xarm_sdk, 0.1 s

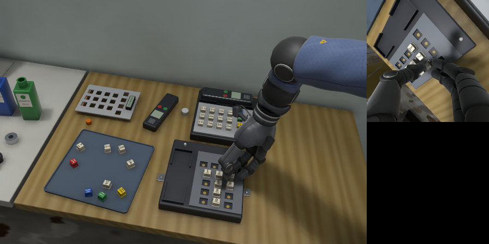R 651 -214 66, -19 20 -96, 70 -66 -28, 16, tips 0 -20 177, 15 19 178, -15 19 178. Base. Camera 63 -184 806, 69 13 -71, 25 -97 6
arm.set_servo_cartesian([650.9, -213.9, 66.0, -163.8, -1.0, 46.5])
arm.set_gripper_position(89)
arm.move_thumb(0.0, -19.7, 177.0)
arm.move_index(15.2, 18.7, 178.3)
arm.move_middle(-15.2, 18.9, 178.1)
base.move(0.0, 0.0, 0.0)

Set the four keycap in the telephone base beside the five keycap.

arm.set_servo_cartesian([650.7, -211.9, 76.8, -164.0, -1.0, 46.8])
arm.set_gripper_position(95)
arm.move_thumb(0.0, -20.7, 177.0)
arm.move_index(15.2, 18.8, 178.2)
arm.move_middle(-15.2, 19.1, 178.3)
